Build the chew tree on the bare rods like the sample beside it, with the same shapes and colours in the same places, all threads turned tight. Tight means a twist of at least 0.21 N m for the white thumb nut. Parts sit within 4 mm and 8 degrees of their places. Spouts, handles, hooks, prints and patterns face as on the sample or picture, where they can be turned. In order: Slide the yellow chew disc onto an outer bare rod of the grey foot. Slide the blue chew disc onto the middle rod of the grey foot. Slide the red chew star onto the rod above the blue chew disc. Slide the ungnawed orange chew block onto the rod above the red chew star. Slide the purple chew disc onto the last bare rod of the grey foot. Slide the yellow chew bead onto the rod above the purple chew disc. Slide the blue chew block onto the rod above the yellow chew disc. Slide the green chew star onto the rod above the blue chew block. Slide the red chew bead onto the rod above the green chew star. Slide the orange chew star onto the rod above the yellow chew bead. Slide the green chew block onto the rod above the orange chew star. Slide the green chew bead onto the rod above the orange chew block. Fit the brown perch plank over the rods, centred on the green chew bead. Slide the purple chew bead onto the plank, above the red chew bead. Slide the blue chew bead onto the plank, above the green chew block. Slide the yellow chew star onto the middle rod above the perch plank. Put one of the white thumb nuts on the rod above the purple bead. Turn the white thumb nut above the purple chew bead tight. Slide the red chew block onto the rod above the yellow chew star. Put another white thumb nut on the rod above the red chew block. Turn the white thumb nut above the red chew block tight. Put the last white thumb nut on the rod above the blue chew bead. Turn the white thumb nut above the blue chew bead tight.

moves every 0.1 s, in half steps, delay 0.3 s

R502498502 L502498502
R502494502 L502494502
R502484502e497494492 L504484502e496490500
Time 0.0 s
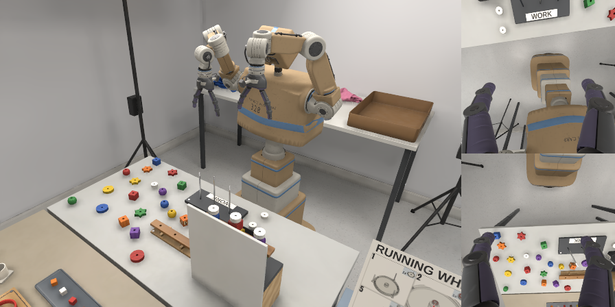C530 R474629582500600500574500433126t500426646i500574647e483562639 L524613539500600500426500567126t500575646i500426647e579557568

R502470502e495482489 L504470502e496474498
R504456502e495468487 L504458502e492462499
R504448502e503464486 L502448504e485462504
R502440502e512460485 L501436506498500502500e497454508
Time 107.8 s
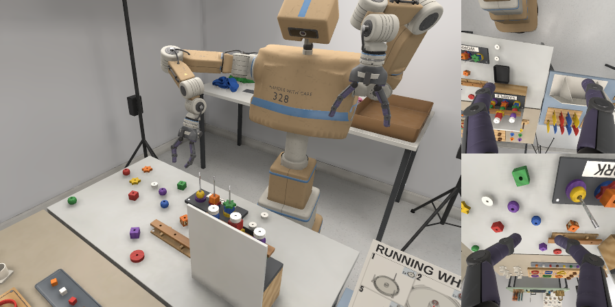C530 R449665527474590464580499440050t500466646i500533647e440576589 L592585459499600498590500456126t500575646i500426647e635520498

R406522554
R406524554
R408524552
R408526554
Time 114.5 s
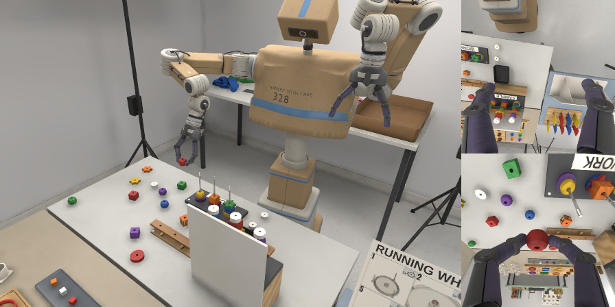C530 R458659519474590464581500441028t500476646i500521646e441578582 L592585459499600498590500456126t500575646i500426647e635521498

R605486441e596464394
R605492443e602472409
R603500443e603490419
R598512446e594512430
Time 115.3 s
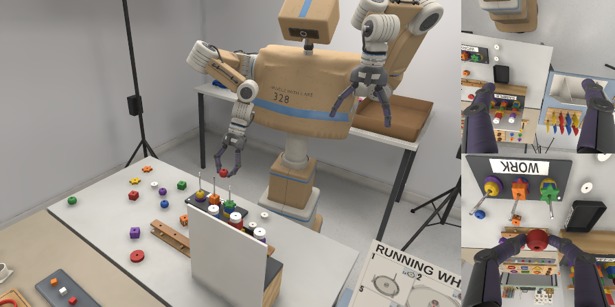C530 R500658494473590465580500440028t500476646i500521646e480563535 L592585458499600498590500456126t500575646i500426647e635521498

R500498504500500500500
R500498504
hold
R500500502
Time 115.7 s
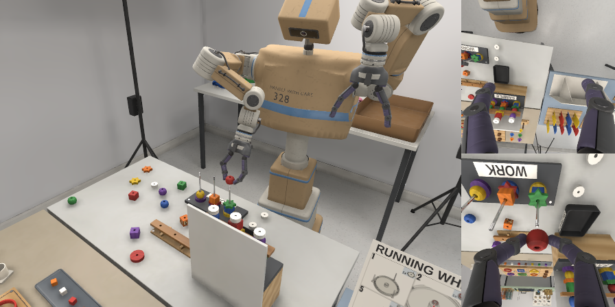C530 R502662493474590465580500440028t500476646i500521646e482566533 L592585459499600498590500456126t500575646i500426647e636520498

R500512502
R502528502
R502548502
R500562502
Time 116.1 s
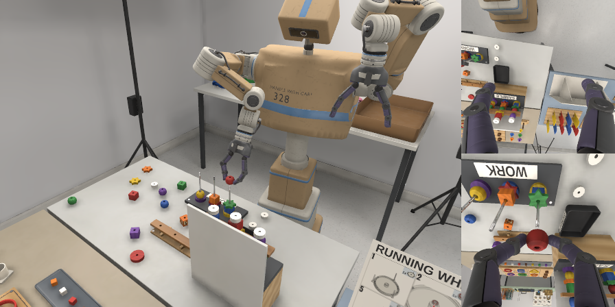C530 R502662493473590465580500440028t500476646i500521646e482567533 L592585459499600498590500456126t500575646i500426647e636520498

R500576504
R500580504
R500562504
R500536502
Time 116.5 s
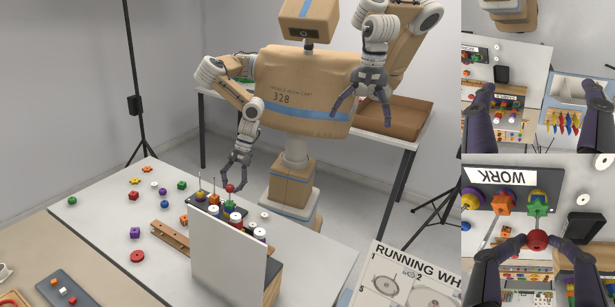C530 R503675492473590465580501440028t500476646i500521646e483577530 L592585459499600498590500456126t500575646i500426647e635520498

R500514502
hold
hold
hold
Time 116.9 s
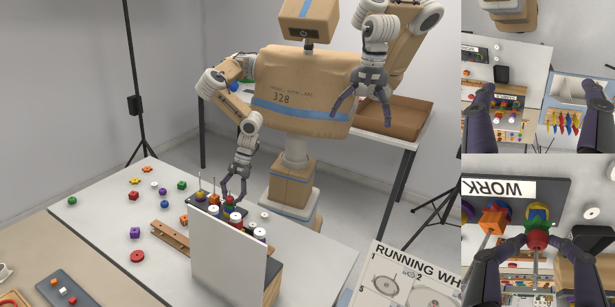C530 R502685493473590465580501440028t500476646i500521646e484585530 L592585459499600498590500456126t500575646i500426647e636520498

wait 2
R499498506
hold
R498498504
Re502494498
hold
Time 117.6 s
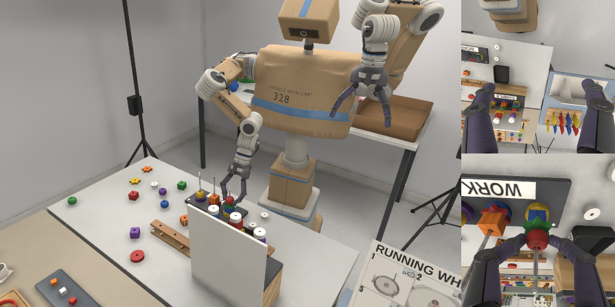C530 R502685493474590465580500440028t500476646i500521646e484585530 L592585459499600498590500456126t500575646i500426647e635520498

Rt500509497i500488496
R502496502t500504499i500495499
Rt500499500i500501500
R500494502t500497500i500503500
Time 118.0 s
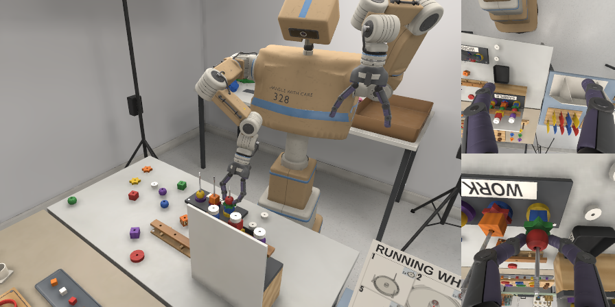C530 R502685493473590465580500440028t500476646i500521646e484584530 L592585459499600498590500456126t500575646i500426647e635521499

R500492504t500495500i500504500
R500484504t500492500i500509500
R500474502t500495500i500507500
R500454502
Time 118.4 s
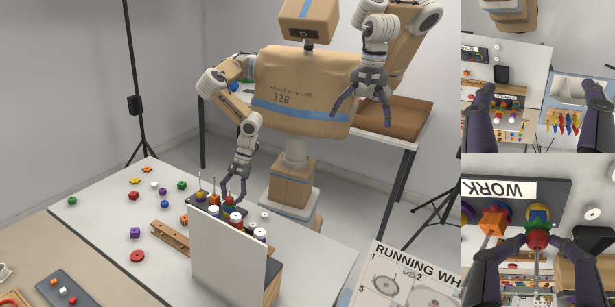C530 R502685493474590465580500440032t500475646i500523647e484584530 L592585459499600498590500456126t500575646i500426647e635521499

R498432504500498500500
R493410511500496500500
R484394518500492498500e464414532
R466398535502488498500
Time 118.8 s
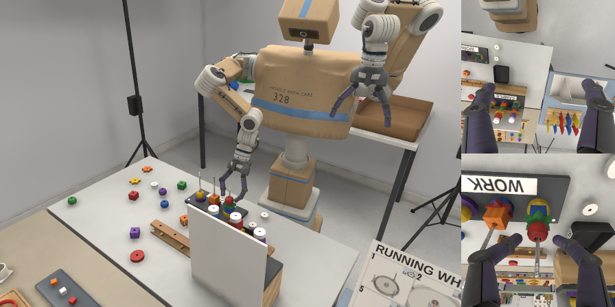C530 R502678493474590465580500440046t500468646i500530647e483578531 L592585459499600498590500456126t500575646i500426647e635521499

R446416552502484500500
R426454568502482500500
R415492575504480498500
R409516583504474498500
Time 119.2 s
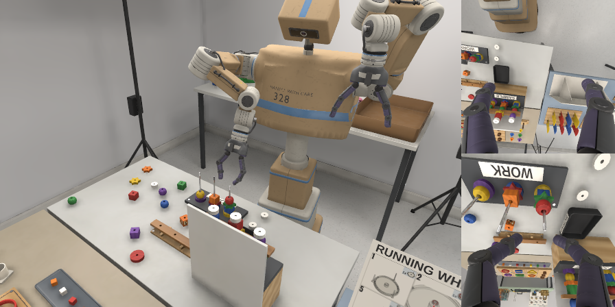C530 R497658498477590463584500446046t500468646i500531647e472562540 L592585459499600498590500456126t500575646i500426647e636520498

R409522581504470498500
R413524577504466498500
R411524575504464498500
R412522573504462500500
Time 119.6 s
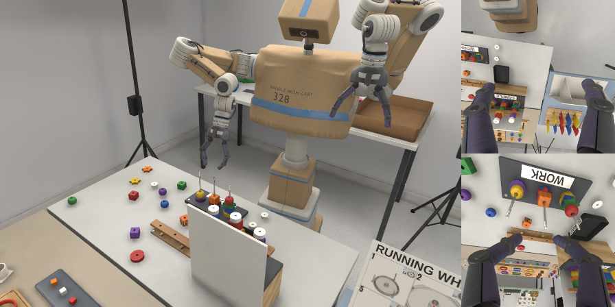C530 R483657511483591462591500458046t500468646i500531647e455563557 L592585459499600498590500456126t500575646i500426647e635521498

R410520569504460500500
R412522567504458500500
R412524565504458502500
R416524565506458503500
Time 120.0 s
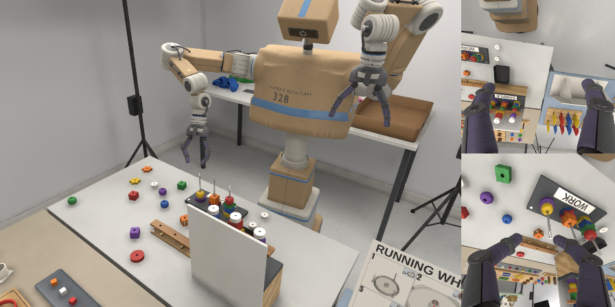C530 R463662528495592462599499485046t500468646i500531647e440577600 L592585459499600498590500456126t500575646i500426647e635521498

R414524567506458503500
R410528569506460503500
R410530569504464502500
R412532569504466504500
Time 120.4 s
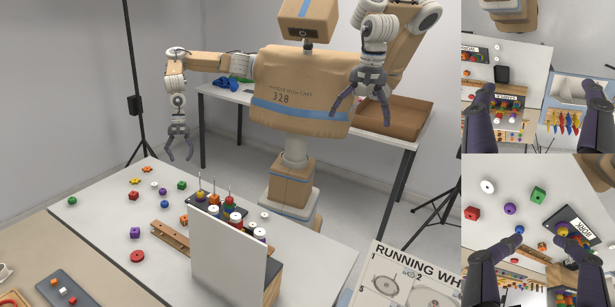C530 R447667539504593464599499510046t500468646i500531647e442583616 L592585459499600498590500456126t500575646i500426647e635521498

R412532571504470504500
R412534569504476504500
R414536567502480504500
R416544565502482502500e488524442
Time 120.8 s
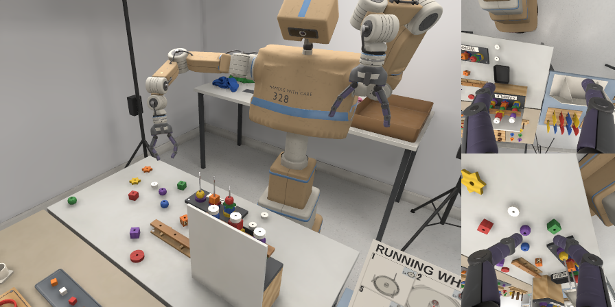C530 R426675556514594469592499539046t500468646i500531647e443585619 L592585459499600498590500456126t500575646i500426647e635521498

R421550562502486502500e486536426
R438556550502490502500
R463548530502494504500
R484532516502496504500
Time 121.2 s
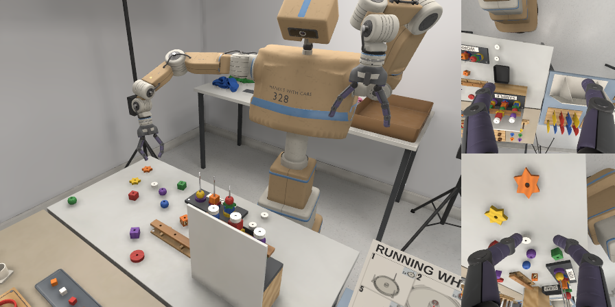C530 R411682568517595472586499550046t500468646i500531647e441587613 L592585459499600498590500456126t500575646i500426647e635521498

hold
R502498502
hold
hold
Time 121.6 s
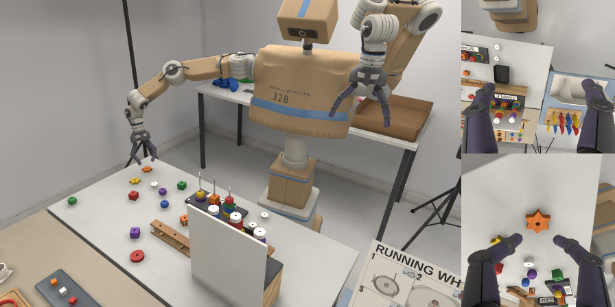C530 R401693575518595474583499556046t500468646i500531647e440595601 L592585459499600498590500456126t500575646i500426647e636521498

R502506500
R502520500
R502528500
R502528500
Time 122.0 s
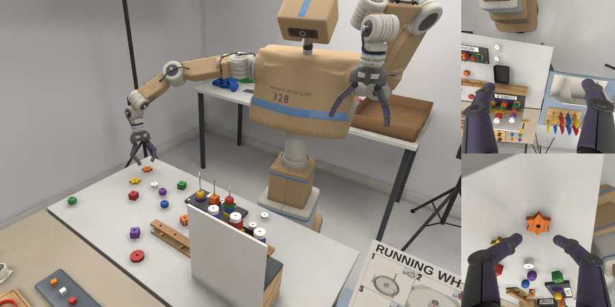C530 R401693575517595474583500555046t500468646i500531647e440595602 L592585459499600498590500456126t500575646i500426647e635521498

R504526500
R504522502
R504512500
hold
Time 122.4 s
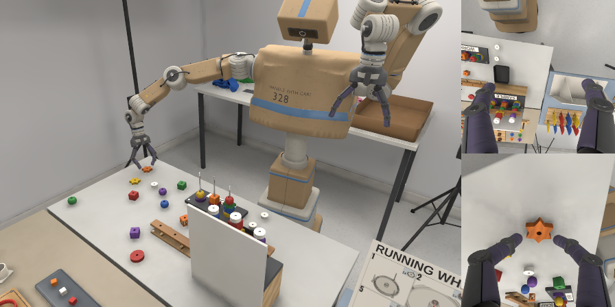C530 R401699575518595474583500555046t500468646i500531647e441600599 L592585459499600498590500456126t500575646i500426647e635521498

hold
Rt500503500i500497500
Rt500506500i500494500
Rt500506499i500490498
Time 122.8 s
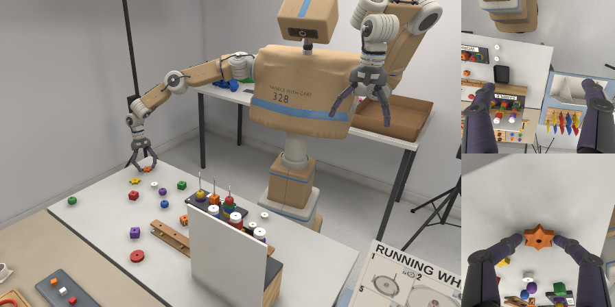C530 R401702575517595474583500555046t500468646i500531646e442604597 L592585459499600498590500456126t500575646i500426647e635521498

Rt500512497i500482495
R504494502t500515495i500479493
R504472500500502500500t500512497i500484496
R509442495500504502500t500507498i500491498
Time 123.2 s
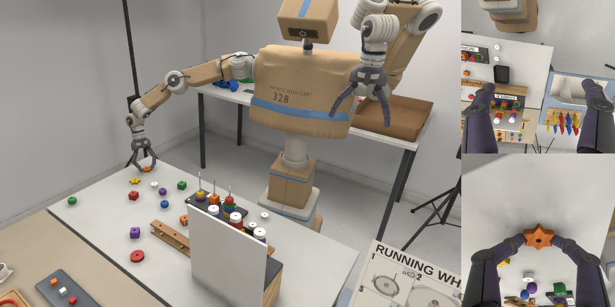C530 R401702575517595474583500555032t500475645i500523645e442604597 L592585459499600498590500456126t500575646i500426647e635521498

R520416482500508500500t500504499i500494499
R536404468500512500500t500505499i500492498
R552410451500520498500t500507499i500490498
R563422438500524498500t500509498i500488497
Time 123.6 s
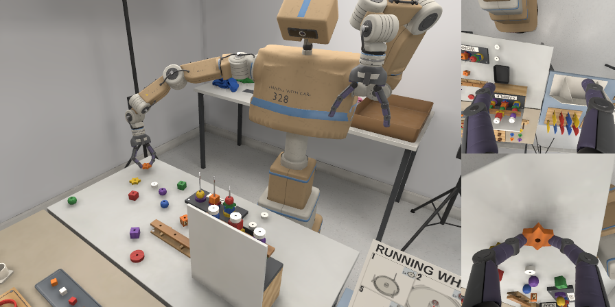C530 R402693573516595474585501553031t500476645i500523646e440594603 L592585459499600498590500456126t500575646i500426647e635521498

R570436431500530498500t500510497i500486495
R570446429500536500500t500511496i500483494
R567454435500540498500t500510497i500484495
R563458442498538498500t500511497i500484495
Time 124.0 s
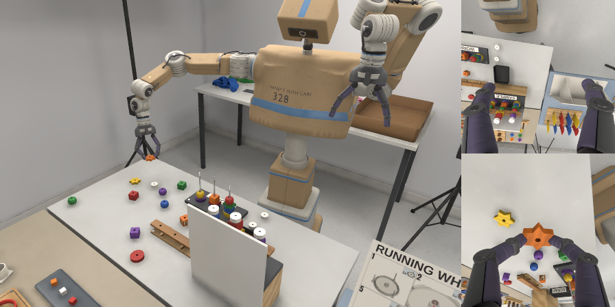C530 R413678562511595472592501538030t500476646i500523646e442586616 L592585459499600498590500456126t500575646i500426647e635521498

R562460448498540498500t500509497i500486495
R560460452498540498500i500487496
R559460454500540498500i500486495
R557462456500540500500t500511497i500484495
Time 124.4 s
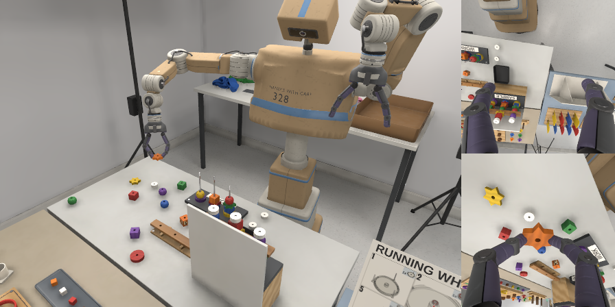C530 R425669549503595469599501511030t500476645i500522646e443585618 L592585459499600498590500456126t500575646i500426647e635521498

R559464456500540500500t500512496i500482494
R565464455498540498500
R572466451500540498500t500514496i500480493e490476424
R578470448500540498500e495468401
